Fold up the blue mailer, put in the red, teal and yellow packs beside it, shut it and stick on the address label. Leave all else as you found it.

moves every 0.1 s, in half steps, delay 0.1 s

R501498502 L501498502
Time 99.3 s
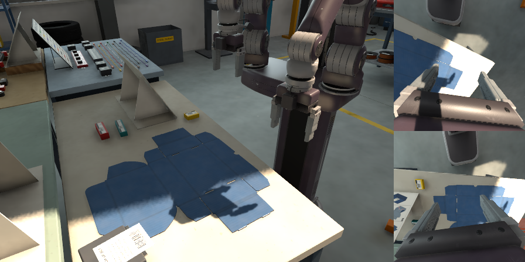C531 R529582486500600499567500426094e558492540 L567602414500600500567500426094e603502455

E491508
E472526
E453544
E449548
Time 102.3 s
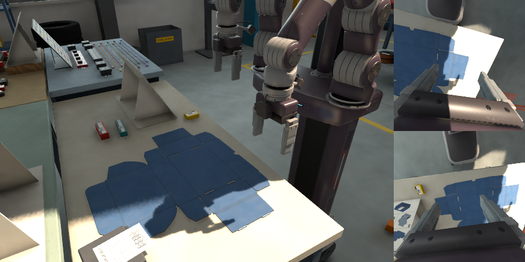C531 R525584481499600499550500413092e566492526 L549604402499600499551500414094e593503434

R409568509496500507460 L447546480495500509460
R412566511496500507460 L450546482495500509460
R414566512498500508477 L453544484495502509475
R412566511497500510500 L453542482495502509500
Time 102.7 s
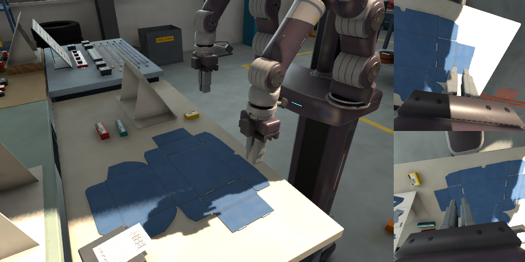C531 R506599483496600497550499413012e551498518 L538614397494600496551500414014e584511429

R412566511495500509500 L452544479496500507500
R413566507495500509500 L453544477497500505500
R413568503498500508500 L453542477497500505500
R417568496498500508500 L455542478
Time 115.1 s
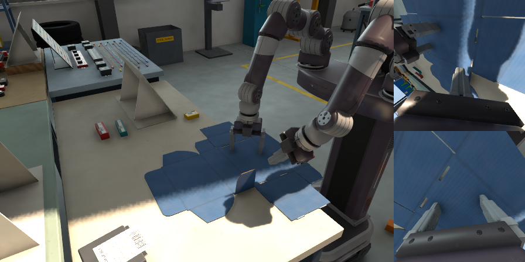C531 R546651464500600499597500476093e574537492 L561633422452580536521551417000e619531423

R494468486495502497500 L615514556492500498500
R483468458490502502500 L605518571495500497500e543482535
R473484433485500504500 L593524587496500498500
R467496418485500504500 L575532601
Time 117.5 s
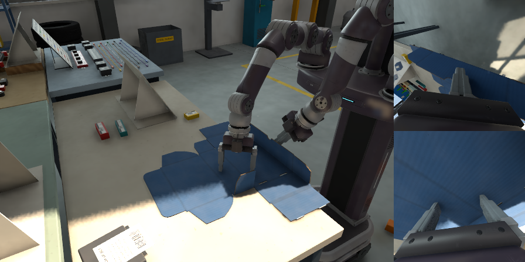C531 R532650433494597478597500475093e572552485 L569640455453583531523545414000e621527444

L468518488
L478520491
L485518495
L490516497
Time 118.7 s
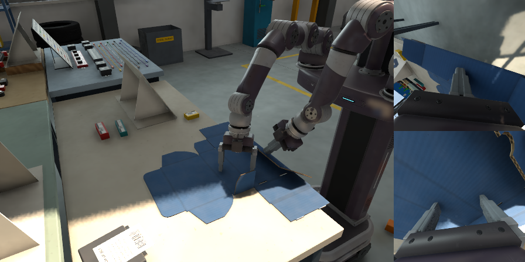C531 R532650433494597478597500475093e572552485 L562645452450581531522546414000e615534442

hold
hold
L499514502
hold
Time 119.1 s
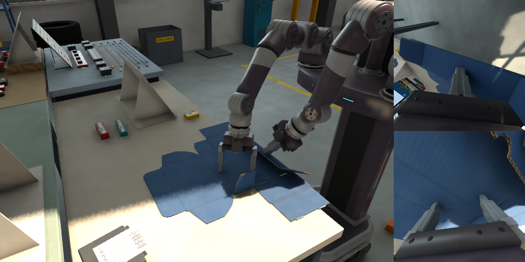C531 R532650433494597478597500475093e572552485 L562645452450581531522546414000e615535442

hold
L521488508
L546466512
L572468503
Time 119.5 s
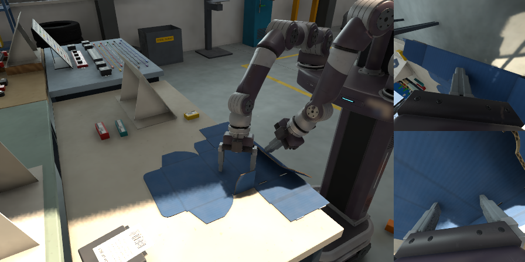C531 R532650433494597478597500475093e572552485 L564643453451582531522546414000e616533442

L588484486500500496500
L591500470504500488500
L587512461506500483500
L583522452507498477500
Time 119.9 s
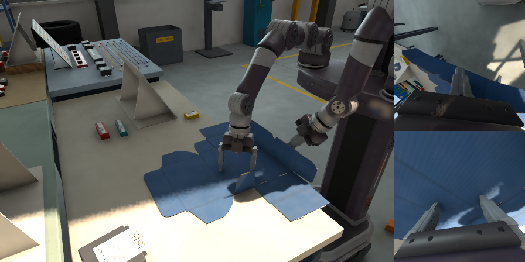C531 R532650433494597478597500475093e572552485 L582640449455583532525546415000e626526440

L577526445508498471500
L553526439506500474500
L524524434504500484500
L491512424502500492500
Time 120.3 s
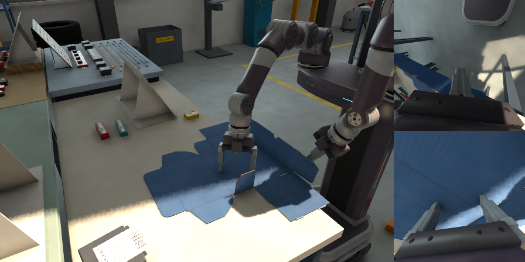C531 R532650433494597478597500475093e572552485 L596645436469588536533545417000e626526427

L465498419
L439492434
L423490457
L414492488
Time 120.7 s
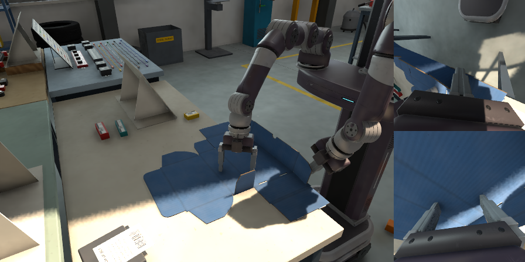C531 R532650433494597478597500475093e572552485 L587645421471588537534545418000e623529417

L413492517498500499500
L430494541496500489500
L450496555497498480500
L472498560497498476500
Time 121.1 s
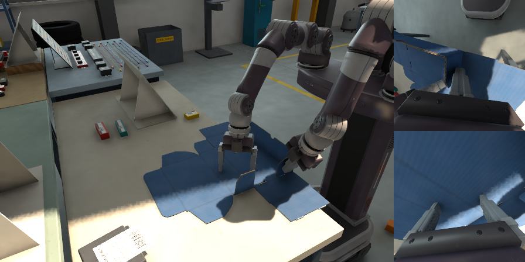C531 R532650433494597478597500475093e572552485 L571644426477591535537542417000e614531422

L490500560497500476500
L505502556497500479500
L515504550497500483500
L519502534497500487500
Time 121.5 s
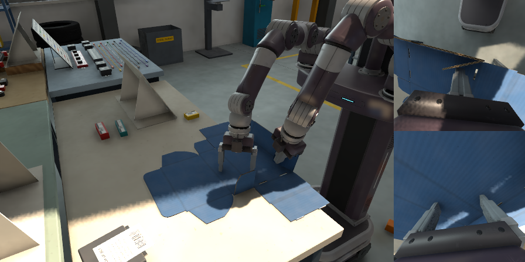C531 R532650433494597478597500475093e573552485 L569644438493594533544532416000e607531432

L516494522499500493500
L501460507
R506512505 L488426496500502500540
R503474513 L479420492496514500540
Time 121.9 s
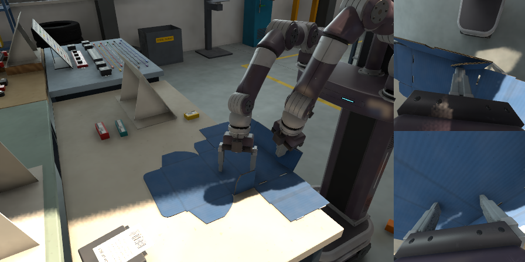C531 R532650433494597478597500475093e573552485 L570639441497595532545530416000e607528436

R499426520 L475436492492530503540
R493390523499502497500 L475466496487540507540
R499390533500504496460 L479492498485546508540
R516418557496514491460 L478504495483548507522
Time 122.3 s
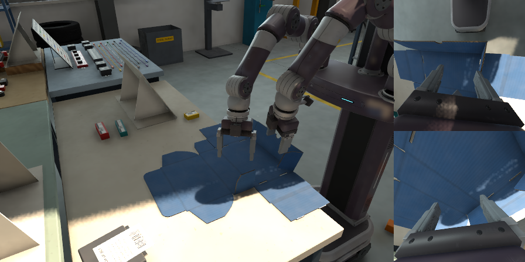C531 R531634436496598478597498474094e574541489 L565628440500597525523524406083e610521439

R530450582494526486460 L478506495483548507500
R541474597493530483460 L477506497483548507500
R547488598494532481460 L477506497483548507500
R547494598492534480481 L479514498485546508500
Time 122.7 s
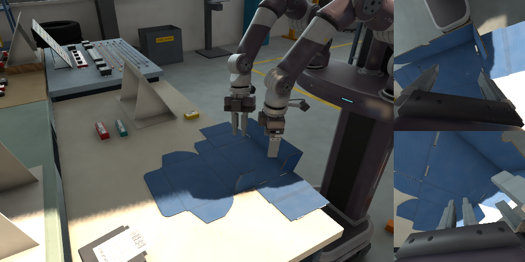C531 R538625454501596473590487458008e576524500 L560629438503599512486512402094e607523443

R547496598492534480500 L481526497485544508500
R547498598492532480500 L491548500488530505500
R549498599494532481500 L501570503494514504500
R549496599494532481500 L509580505
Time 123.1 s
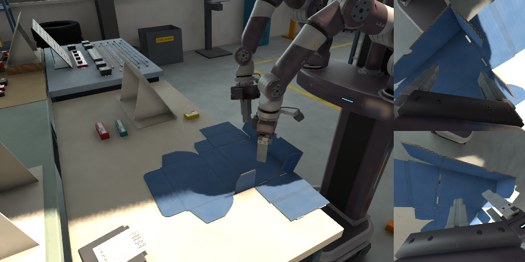C531 R547624474506594465574472439000e578514513 L556637438501600502460502408094e603528446

R548498596492534480500 L512576504
R549504594492534480500 L510558503
R550516588494530481500 L504536500
R544546558496522485500e466526532 L502516501
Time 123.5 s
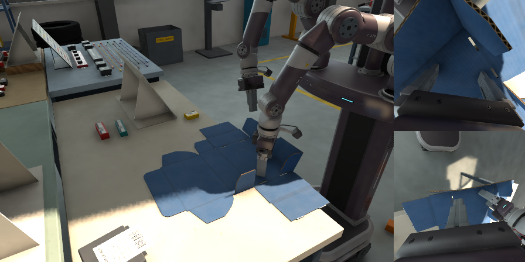C531 R557625495509590457553459425000e579510526 L558651439500600501459501409093e598538446

R537576525498514490500e445554506
R528594503e442570486
R523590494 L504512500
R514554494
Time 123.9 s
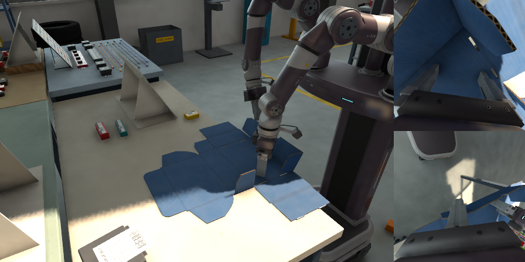C531 R564642500511589455543455422000e569520529 L558652439499600500459500409094e598538446

hold
R503500499
hold
R493498501
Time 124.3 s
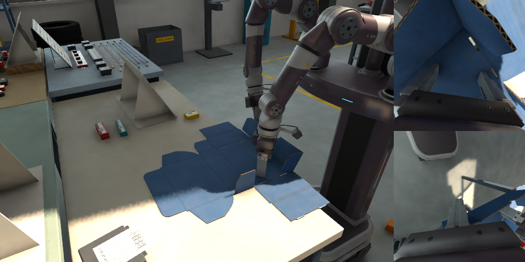C531 R565646499511589455543455422000e566526527 L558652439499600500459500409094e598538446

R454494506
R417492509
R407492493500498500500
R415492468
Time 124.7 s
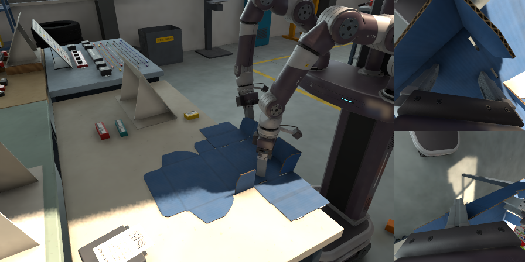C531 R553645500511589455544455422000e564527529 L558652439499600500459500409094e598538446

R437490439
R460490419502502501500
R490492419509502496500 L504512500
R512496428518502491500
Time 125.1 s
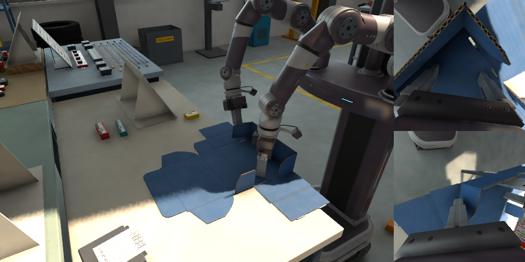C531 R541644487512589457544456421000e562529522 L557652439499600500460500408094e598538446

R530498441522502488500
R541500454522500487500
R547500470519500489500
R547502481515500492500
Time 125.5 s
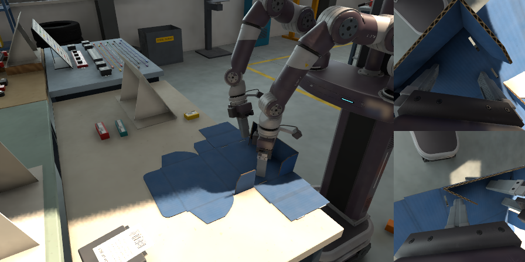C531 R548644475520594472540466415000e566530510 L557652439499600500460500408094e598538446

R540502491510500494500
R528496498506500496500
R506458496
R485420495498500499540
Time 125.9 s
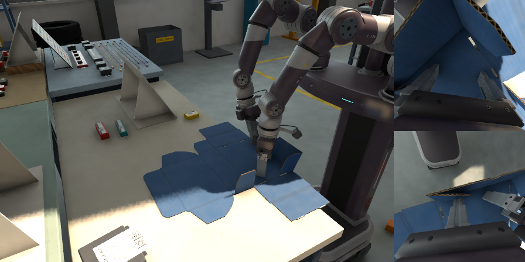C531 R555643474523595478539471413000e569529505 L557652439499600500460500408094e598538446

R460414504488500505540
R440430517476498512540
R426454527465498516540
R418476535459498519540
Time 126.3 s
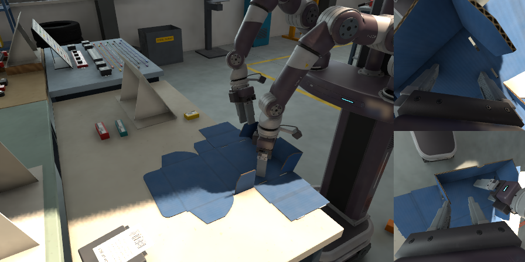C531 R545626476517593467542462417057e573519513 L557652439499600500460500409094e598538446

R407492534460498522522
R401504526463498520500
R401520510472498515500
R404534494484500510500
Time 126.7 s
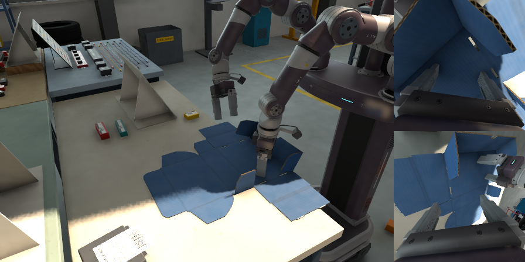C531 R525625482507581442550447431094e564523525 L557652439499600500460500409094e598538446

R411546482493502505500
R419552475
R444558478
R471556486
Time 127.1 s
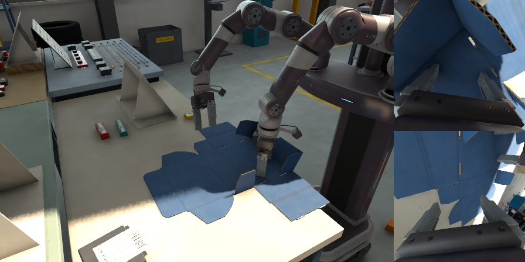C531 R506635479505578438551445434094e553541526 L557652439499600500460500409094e598538446

R488536492
hold
hold
hold
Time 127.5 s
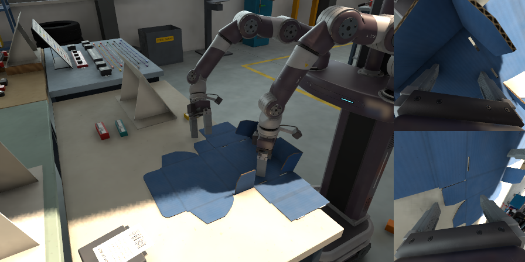C531 R504642478504578438551445434094e550550525 L557652439499600500460500409094e598538446

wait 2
R502500496
hold
R502500496
hold
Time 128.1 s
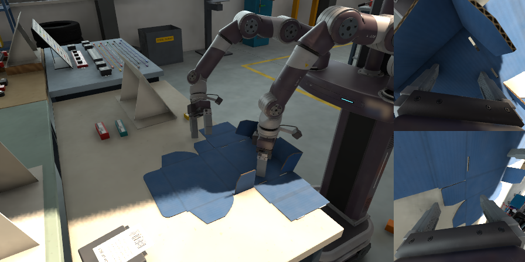C531 R504642477504578438551445434094e551550525 L557652439499600500460500409094e598538446

hold
L504508500501500507500
Re500502500 L504504500494500517500e503484504
L505502498491500522500
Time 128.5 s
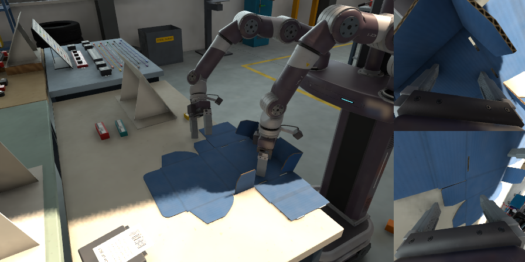C531 R504642477504578438551445434094e551550524 L557651439495600499460497409094e599537446

L505502498489500521500
L504504497490498520500
R503500495 L503504499495500515500
R510500480 L504506500
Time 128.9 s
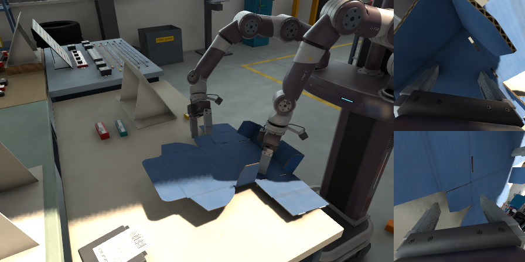C531 R504642477504578438551445434094e551550525 L557650439480598491461483409094e601533449

R517500466
R517498466
R515498474 L504508497499498497500
R511494483 L504510497504498488500
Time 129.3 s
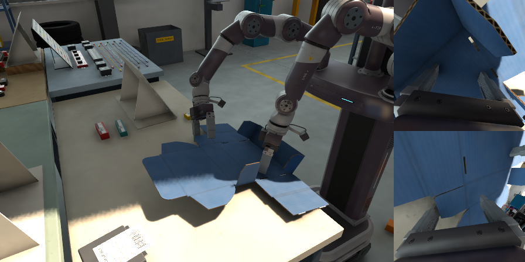C531 R507642471504578438551445434094e552549521 L557650439478597491461483409094e602533449

R511492488 L502512496511500479500
R510488485 L499514497514500471500
R512484481 L501516498514500473500
R516478472 L501514498507500486500
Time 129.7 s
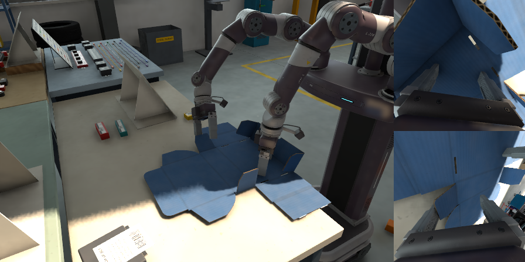C531 R508641468503578438551445434094e553547519 L558651439497600500460498409094e598535447

R521476463
R523484454
R529494443
R534508437 L503512499504500500500
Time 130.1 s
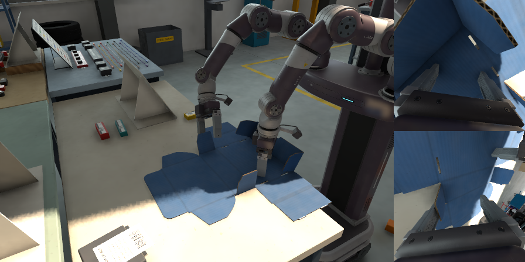C531 R512636460503579438551446433094e556543515 L558652439500600500460500409094e597538446

R528510440
R524516452
R519520463
R514520476
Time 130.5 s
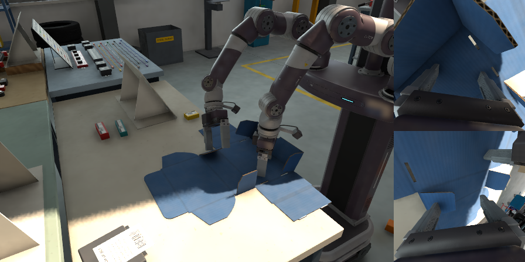C531 R518639449503578438551445434094e559544508 L558652439499600500460500408093e597537446

R509518487
hold
hold
R502504496
hold
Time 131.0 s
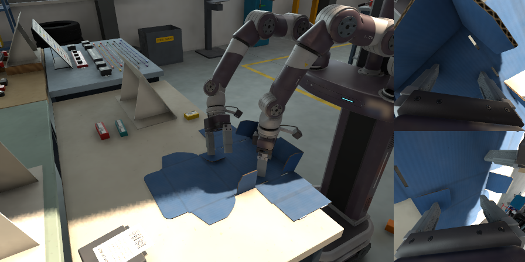C531 R519641447503579438551446434094e559547505 L558652439499600500460500408093e597537446

R500502500500500500486
R488488519503498499500
R477476536509498500500
R472484537521502504500
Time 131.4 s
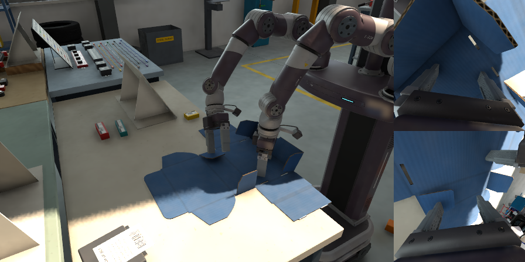C531 R517640449504580440552447433080e559546506 L558652439499600500460500408093e597537446

R472504528532506507500
R473514522538508510500
R474514520538508510500
R476514521538508510500
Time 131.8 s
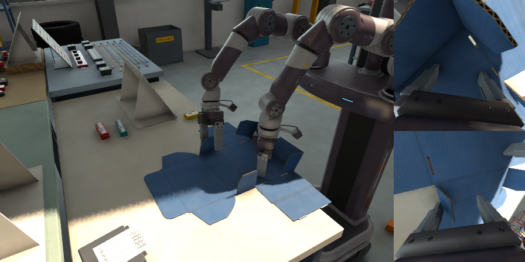C531 R512641456497591459551466421080e560544505 L558652439499600500460500408093e597537446

R475514523540508509500 L503508499
R473512522539508511500 L503494499503498499500
R476514521538508510470 L498478499504494502500
R483520512523506507500 L486476502502476510500
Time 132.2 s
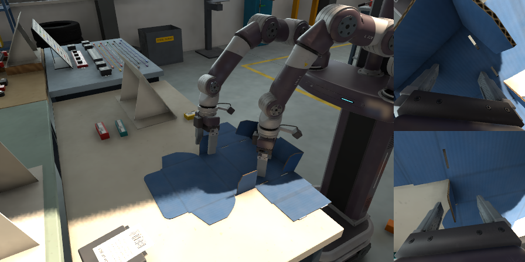C531 R506645460490599486548493412080e561549500 L557651439499600500461500408094e597537446

R491526504509504505460 L472486502501456521500
R496518503501502503460 L465494503499448524500
R499506502499500502462 L462494501498448526500
L462494501498448526500
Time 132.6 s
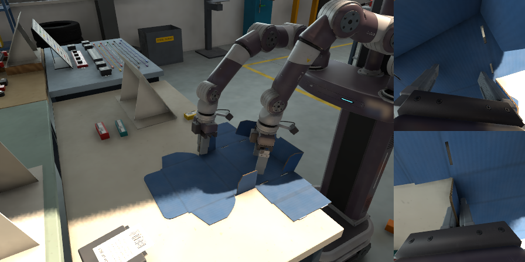C531 R504649461488599493546500411007e560555498 L551648439485599498491496400094e599534447

L462496499498448526500
L462496499498450526500
L466496501498452526500
L471504499498462521500
